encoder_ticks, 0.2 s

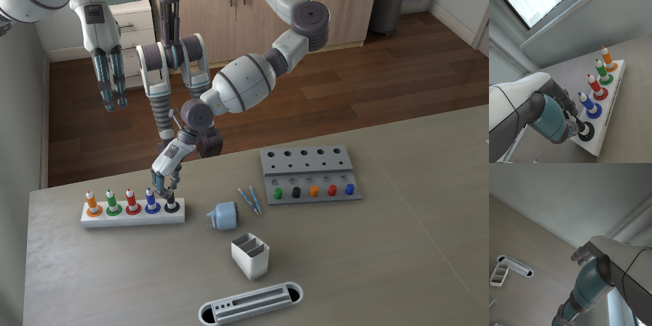R joints 101 55 -57 100 -115 96 -134, 731 -338 1368, 0 0 -100, 99 -17 0, 119, tips 21 -14 152, 30 130 154, 6 130 155. L joints 89 14 -107 93 49 -36 38, 616 -238 873, 5 -5 -100, -48 87 -7, 12, tips 22 -40 153, 33 -71 155, 8 -73 154. Torso joints 543. Camera 1579 -429 1932, -64 30 -70, 41 91 1
3192,2678,1394,3189,738,3143,521,119,21,-14,152,30,130,154,6,130,155,3065,2206,835,3103,2602,1641,2485,12,22,-40,153,33,-71,155,8,-73,154,543

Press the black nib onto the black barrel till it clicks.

3191,2678,1393,3189,738,3142,521,119,21,-14,152,30,130,154,6,130,155,3065,2205,835,3103,2602,1641,2485,33,22,-31,154,33,-86,154,9,-85,154,543
